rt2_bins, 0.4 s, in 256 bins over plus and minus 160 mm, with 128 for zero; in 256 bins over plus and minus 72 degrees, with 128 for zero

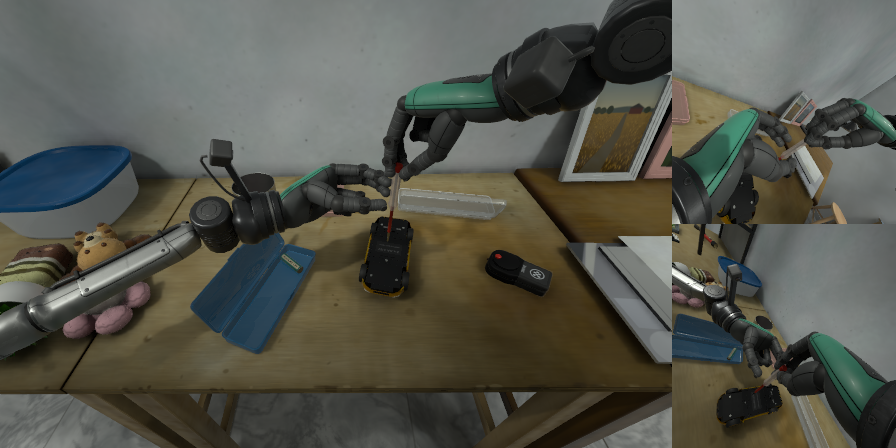R 549 -49 219, 11 23 -97, 66 71 24, 0, tips 14 45 123, 24 60 127, 5 51 123, -10 43 56, -22 42 51. L 557 -21 176, -22 -97 -1, -97 22 -2, 25, tips 15 -27 125, 23 -66 125, 6 -67 125, -10 -40 67, -22 -39 60. Base. Head 5 25. Camera 222 7 419, 74 7 -67, 8 -100 -2

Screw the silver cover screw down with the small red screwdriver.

0 128 128 128 128 128 128 255 128 128 128 128 128 128 128 128 128 128 128 128 128 128 128 126 118 128 128 128 128 189 128 128 128 128 128 128 128 128 128 128 128 128 128 128 128 128 128 128 128 128
